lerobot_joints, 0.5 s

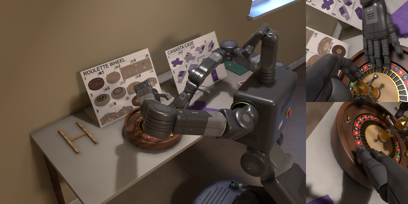R joints 94 25 -95 115 -108 61 -154, 387 28 818, -6 -16 -99, 38 91 -17, 30, tips 56 104 75, 27 144 97, 5 154 100, -18 145 97, -40 123 85. L joints 131 55 -129 109 -53 42 143, 466 185 905, 0 0 -100, -34 94 0, 37, tips 15 -21 124, 24 -73 125, 6 -73 125, -10 -40 66, -22 -39 60. Torso joints 203. Base. Camera -211 1104 1824, 48 -64 -60, -80 -60 1
{"right_j1.pos": 93.9, "right_j2.pos": 25.3, "right_j3.pos": -94.9, "right_j4.pos": 115.0, "right_j5.pos": -107.8, "right_j6.pos": 60.7, "right_j7.pos": -153.7, "right_grip.pos": 31, "right_thumb_x.pos": 55.8, "right_thumb_y.pos": 103.7, "right_thumb_z.pos": 74.7, "right_index_x.pos": 26.6, "right_index_y.pos": 143.7, "right_index_z.pos": 96.5, "right_middle_x.pos": 4.5, "right_middle_y.pos": 153.9, "right_middle_z.pos": 99.8, "right_ring_x.pos": -17.6, "right_ring_y.pos": 144.9, "right_ring_z.pos": 97.0, "right_little_x.pos": -39.7, "right_little_y.pos": 122.9, "right_little_z.pos": 85.1, "left_j1.pos": 131.4, "left_j2.pos": 54.7, "left_j3.pos": -129.3, "left_j4.pos": 108.7, "left_j5.pos": -53.4, "left_j6.pos": 42.2, "left_j7.pos": 143.5, "left_grip.pos": 39, "left_thumb_x.pos": 15.2, "left_thumb_y.pos": -20.9, "left_thumb_z.pos": 124.0, "left_index_x.pos": 23.7, "left_index_y.pos": -73.1, "left_index_z.pos": 125.2, "left_middle_x.pos": 6.1, "left_middle_y.pos": -73.4, "left_middle_z.pos": 125.1, "left_ring_x.pos": -9.9, "left_ring_y.pos": -40.2, "left_ring_z.pos": 66.3, "left_little_x.pos": -21.6, "left_little_y.pos": -39.3, "left_little_z.pos": 59.8, "t1.pos": 202.9, "forward.pos": 0.0, "left.pos": 0.0, "turn_left.pos": 0.0}

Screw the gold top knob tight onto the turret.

{"right_j1.pos": 93.9, "right_j2.pos": 25.1, "right_j3.pos": -94.9, "right_j4.pos": 114.8, "right_j5.pos": -107.6, "right_j6.pos": 60.8, "right_j7.pos": -153.8, "right_grip.pos": 32, "right_thumb_x.pos": 56.0, "right_thumb_y.pos": 103.8, "right_thumb_z.pos": 74.6, "right_index_x.pos": 26.6, "right_index_y.pos": 143.6, "right_index_z.pos": 97.1, "right_middle_x.pos": 3.5, "right_middle_y.pos": 154.3, "right_middle_z.pos": 101.1, "right_ring_x.pos": -17.5, "right_ring_y.pos": 144.6, "right_ring_z.pos": 97.5, "right_little_x.pos": -39.7, "right_little_y.pos": 122.5, "right_little_z.pos": 85.4, "left_j1.pos": 131.2, "left_j2.pos": 54.7, "left_j3.pos": -129.0, "left_j4.pos": 108.6, "left_j5.pos": -53.1, "left_j6.pos": 42.5, "left_j7.pos": 142.8, "left_grip.pos": 23, "left_thumb_x.pos": 15.4, "left_thumb_y.pos": -27.7, "left_thumb_z.pos": 124.0, "left_index_x.pos": 23.6, "left_index_y.pos": -65.1, "left_index_z.pos": 125.2, "left_middle_x.pos": 6.0, "left_middle_y.pos": -63.5, "left_middle_z.pos": 125.1, "left_ring_x.pos": -9.3, "left_ring_y.pos": -40.2, "left_ring_z.pos": 65.8, "left_little_x.pos": -21.5, "left_little_y.pos": -39.3, "left_little_z.pos": 59.9, "t1.pos": 202.9, "forward.pos": -0.1, "left.pos": -0.1, "turn_left.pos": 0.0}
